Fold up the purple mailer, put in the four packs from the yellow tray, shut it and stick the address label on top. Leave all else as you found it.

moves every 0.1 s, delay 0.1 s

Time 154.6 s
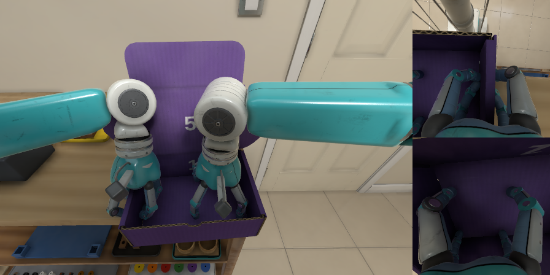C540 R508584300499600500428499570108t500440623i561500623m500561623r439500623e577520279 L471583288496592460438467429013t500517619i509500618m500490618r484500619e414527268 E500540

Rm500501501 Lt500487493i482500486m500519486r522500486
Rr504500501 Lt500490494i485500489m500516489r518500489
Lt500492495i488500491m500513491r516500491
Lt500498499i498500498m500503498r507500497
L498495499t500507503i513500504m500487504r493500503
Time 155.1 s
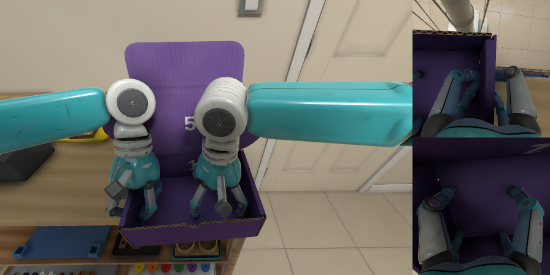C540 R508584300499600500428499570108t500440623i561500623m500561623r440500623e577520279 L471583288496592460438466429014t500517619i509500618m500490618r484500619e413525269 E500540

Ri496500501 L498487502t500510504i519500505m500482505r488500504e497489509
Rr503500501 L499475505501500500500t500514504i523500505m500478505r484500504e490478517
L500462505505500499500t500509502i515500503m500486503r488500503e484472519
R498502498499500498500m500501500 L500458502509500499500t500506500i509500501m500491501r492500501e482473514
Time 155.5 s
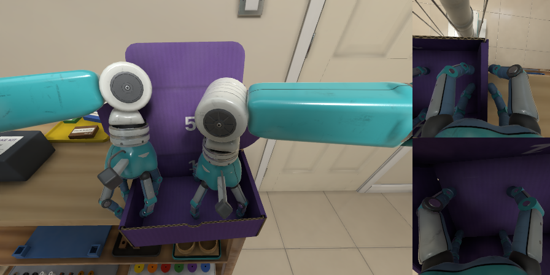C540 R508584300499600501428499570108t500440623i561500623m500561624r439500623e577520279 L470575289496592461438467429042t500528623i527500623m500473623r473500623e411521273 E500540

R489493497499498498500m500500499 L500463501514500498500i503500500m500497500e483480507
R478489496499496499500i496500501m500499500 L497467501516502498500t500504500i504500500m500496500r495500500
R471492497499494499500i501500500r499500500 L491468500514505498500
R475497504r498500499 L485469501511508498500t500506500i506500500m500494500r494500500e479478502
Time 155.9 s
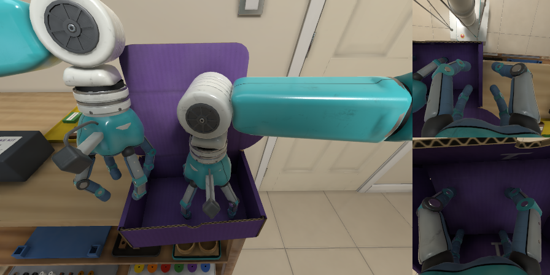C540 R501582299500600500426500567108t500440623i558500624m500561623r442500624e572519279 L469559290498598481436484425053t500533623i533500623m500467623r466500624e403511277 E500540

R486499515i503500499 L480473502506511498500e476470503
R493498522r498500499 L477475503502513499500t500507500i507500500m500493500r494500500e476472501
R495499523 L476475503502513499500e477478496
R495499523501501500500 L476475502502513499500t500507500i507500500m500493500r493500500e477480493
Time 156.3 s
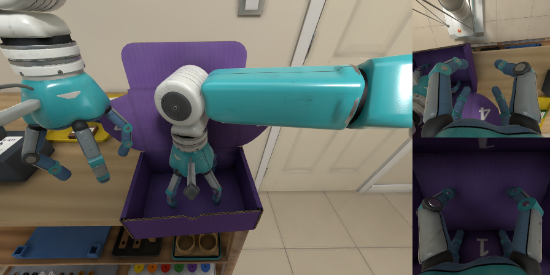C540 R495581306501600499424501565107t500440623i560500623m500560624r440500623e562516280 L460548292498599490423492436065t500540623i539500623m500461623r461500623e393500277 E500540

R495498523501502500500 L475475501502513499500
R495498522500502500500 L476476502502512499500t500507500i507500500m500493500r493500500
R496499522500502500500 L476476503502512499500
R495499523 L475475502502513500500t500506500i507500500m500493500r493500500
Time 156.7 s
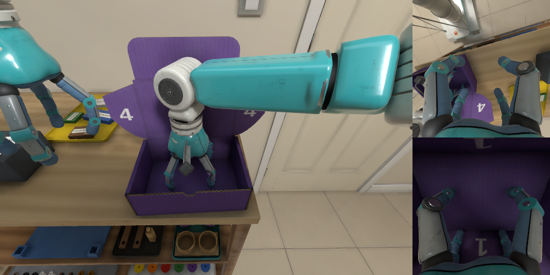C540 R493581316501600499426501567107t500440623i561500623m500560624r440500623e555512282 L449537293498600494412496452079t500547623i546500623m500454623r454500624e383491274 E500540

R495499523500501500500 L476475502502513500500
R496498519500502500500 L476475502502513499500t500506500i507500500m500493500r493500500
R498499511 L476476502502512499500
R499499504501500500500 L482482501501509499500
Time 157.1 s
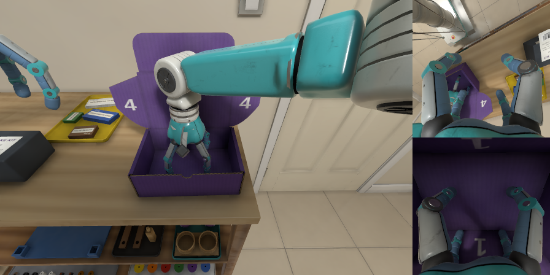C540 R491581325501600499427501569107t500440623i561500623m500560624r440500623e544507281 L438527294499600498404498470092t500553623i552500623m500448623r448500624e374481267 E500540

hold
L499498500500501500500
hold
R501499499 L500499499
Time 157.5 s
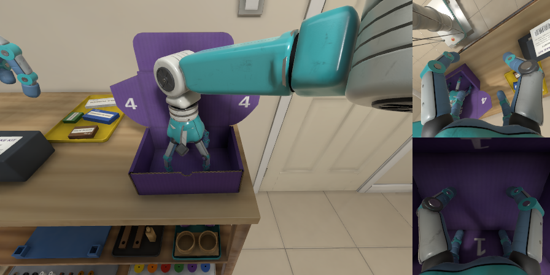C540 R491581326501600499427501568107t500440623i561500623m500560624r440500623e542506280 L435523295499600498403499476096t500555623i555500623m500445623r446500624e371478264 E500540

hold
hold
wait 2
L501499498
R500498498
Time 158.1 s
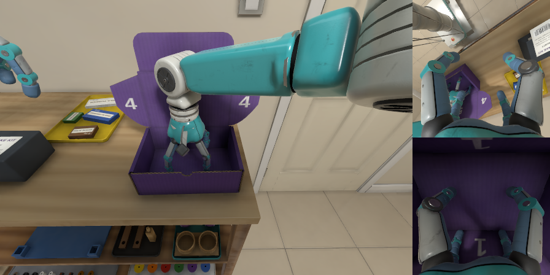C540 R491581326501600499427501568107t500440623i561500623m500560624r440500623e543506280 L435524295499600498403499476096t500555623i555500623m500445623r446500624e371478264 E500540

hold
hold
hold
R500482497t500509500i491500500m500493499r509500500
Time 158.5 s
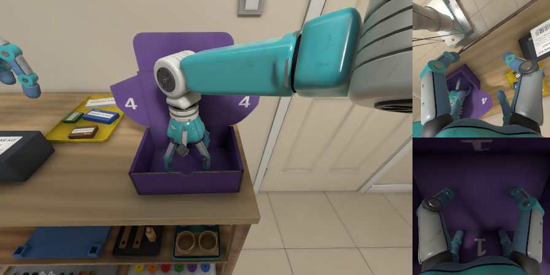C540 R491581326501600499427501568107t500440623i561500623m500560624r440500623e543506281 L435524294499600498403499476096t500555623i555500623m500445623r446500624e371478264 E500540

R500463495t500513500i488500500m500489499r513500500
R503451492499502502500i488500500m500489500r513500500e530489517
R507447489496505504500i488500500m500488500r512500500e533488516
R515455487492510508500t500503500i488500500m500487500r512500500e539496511
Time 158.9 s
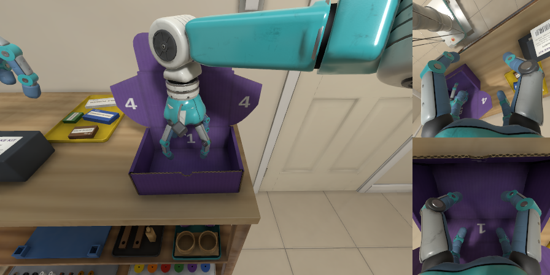C540 R492565323499600498429500570086t500452623i550500623m500550623r451500623e552504285 L435524294499600498403499476096t500555623i555500623m500445623r446500624e371478264 E500540

R521467487489514512500t500503500i488500500m500488500r511500500
R526477487487517514500t500505500i495500500m500495500r505500500
R527484487486518515500t500507500i495500500m500495500r504500500
R527487487485518516500t500502500i495500500m500495500r505500500
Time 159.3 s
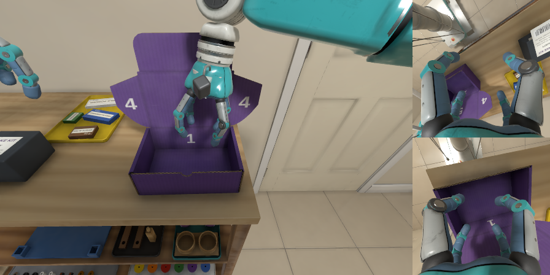C540 R501552317478596484446502584070t500456623i539500623m500539623r461500623e571506288 L435524294499600498403499476096t500555623i555500623m500445623r446500624e371478264 E500540

R526488487485518516500t500512498i480500495m500480495r520500495
R526488487486518515500t500503500i498500500m500498500r502500500
R527488487486518515500t500514498i485500496m500485496r514500496
R526488487486518515500t500499501i509500502m500509502r491500502
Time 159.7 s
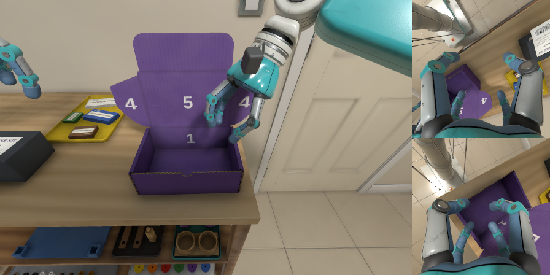C540 R512546312451583474469511594052t500464622i529500622m500529622r472500622e590515280 L435524294499600498403499476096t500555623i555500623m500445623r446500624e371478264 E500540

R526488486486518515500
R526488486486518515500
R526489486486518515500
R526489487486517515500
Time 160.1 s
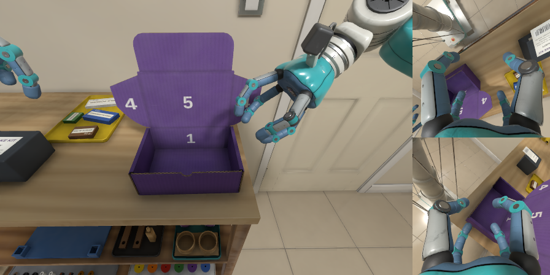C540 R524541306426563475492528596058t500464623i535500623m500535623r465500623e604524266 L435524294499600498403499476096t500555623i555500623m500445623r446500624e371478264 E500540

R526488486486517515500
R526488486487518515500r499500500
R526488486487518515500
R526488486486518516500
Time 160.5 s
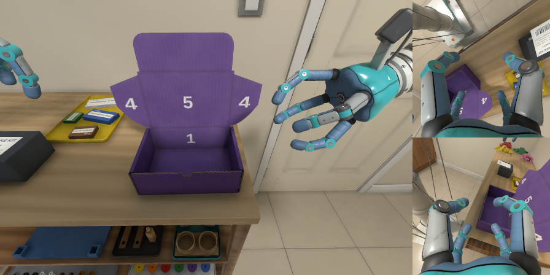C540 R535536301409540487508547588060t500463623i536500623m500536623r464500623e614531247 L435524294499600498403499476096t500555623i555500623m500445623r446500624e371478264 E500540

R525489486486518515500
R523490487487516514500
R519490489490514512500
R511494493494508507500
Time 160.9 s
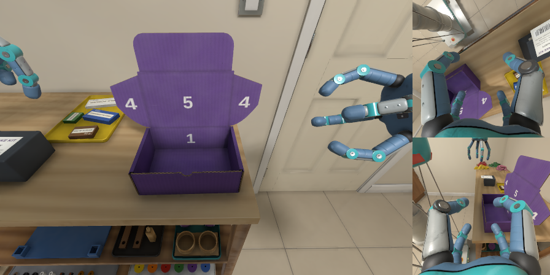C540 R546531296402518506517567572060t500463623i536500623m500536623r464500623e619535226 L435524294499600498403499476096t500555623i555500623m500445623r446500624e371478264 E500540

hold
hold
R499499500500500500500
hold
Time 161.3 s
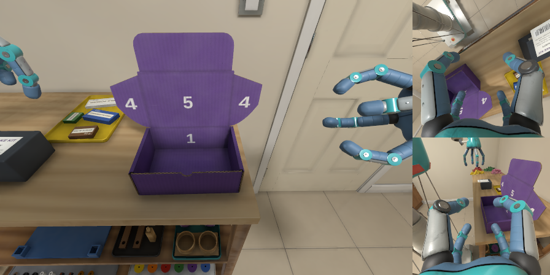C540 R548530295402514510517570569060t500463623i536500623m500536623r464500623e619536220 L435524294499600498403499476096t500555623i555500623m500445623r446500624e371478264 E500540

E502499
E518497
E547493
E579489
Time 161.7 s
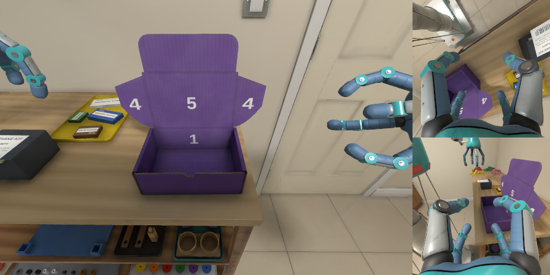C540 R550530293402514514520570568060t500463623i536500623m500536623r464500623e618536216 L438524297499600498402499480096t500555623i555500623m500445623r446500624e372478269 E502540

E598486
E598486
E577489
hold
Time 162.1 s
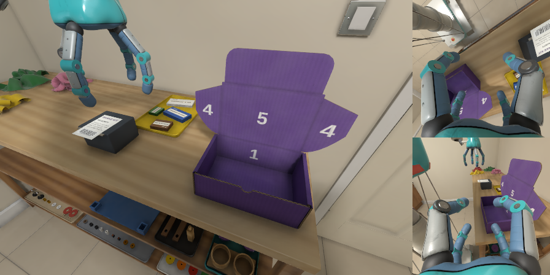C537 R572531269415514551545570555060t500463623i536500623m500536623r464500623e605537171 L470525316499600499402499520096t500555623i555500623m500445623r446500624e399479316 E525536

hold
hold
hold
hold
